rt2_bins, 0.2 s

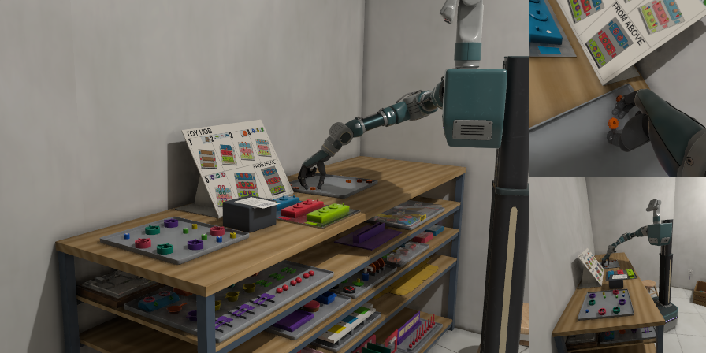R 561 -289 19, -1 0 -100, 98 22 -1, 31, tips 15 23 124, 24 70 125, 7 70 125, -10 40 66, -21 39 59. Base. Camera 139 1825 484, 27 -94 -20, -96 -28 0

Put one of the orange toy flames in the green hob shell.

0 128 128 128 128 128 128 184 128 131 128 128 125 128 128 126 128 128 128 128 128 128 128 128 128 128
